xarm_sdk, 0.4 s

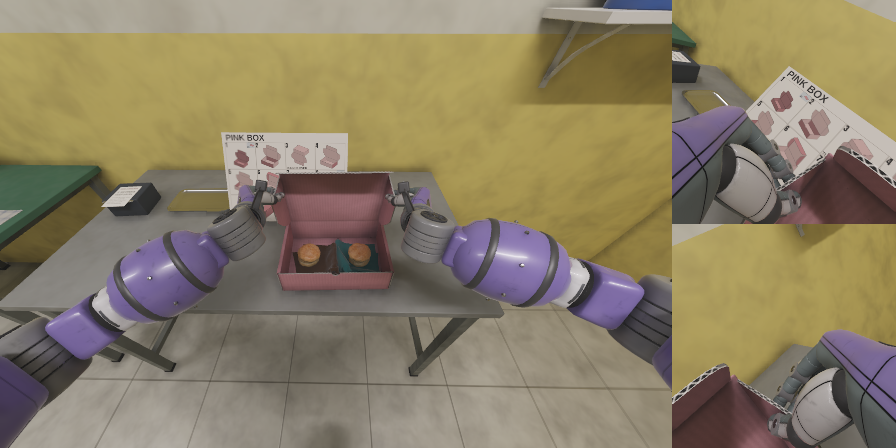R 592 -143 226, 75 46 -48, 53 -85 0, 0, tips 16 39 123, 21 55 125, 4 53 124, -13 65 121. L 598 148 227, 73 -49 -48, -56 -83 0, 1, tips 17 -38 123, 22 -55 126, 4 -52 124, -13 -63 121. Base. Head 0 45. Camera 137 0 581, 71 0 -71, 0 -100 0
right.set_servo_cartesian([591.6, -143.2, 226.2, 179.5, -61.4, 32.2])
right.set_gripper_position(1)
right.move_thumb(16.3, 38.8, 123.3)
right.move_index(21.0, 54.8, 124.9)
right.move_middle(3.9, 53.1, 124.2)
right.move_ring(-12.8, 64.9, 120.7)
left.set_servo_cartesian([597.7, 148.4, 226.7, -179.6, -61.6, -34.3])
left.set_gripper_position(5)
left.move_thumb(16.9, -37.9, 123.4)
left.move_index(21.6, -54.6, 125.9)
left.move_middle(4.2, -52.4, 123.6)
left.move_ring(-12.7, -63.1, 120.7)
base.move(0.0, 0.0, 0.0)
head.move(-0.1, 44.9)

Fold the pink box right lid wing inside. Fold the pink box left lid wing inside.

right.set_servo_cartesian([561.4, -129.3, 204.1, 180.0, -67.2, 30.2])
right.set_gripper_position(0)
right.move_thumb(15.9, 44.5, 121.4)
right.move_index(20.9, 48.5, 122.9)
right.move_middle(3.8, 51.7, 123.4)
right.move_ring(-12.8, 64.7, 120.6)
left.set_servo_cartesian([566.1, 134.2, 202.2, -181.0, -67.3, -31.5])
left.set_gripper_position(0)
left.move_thumb(15.9, -41.9, 121.4)
left.move_index(20.8, -47.1, 122.7)
left.move_middle(4.4, -50.6, 123.0)
left.move_ring(-12.7, -63.7, 120.8)
base.move(0.1, 0.1, 0.0)
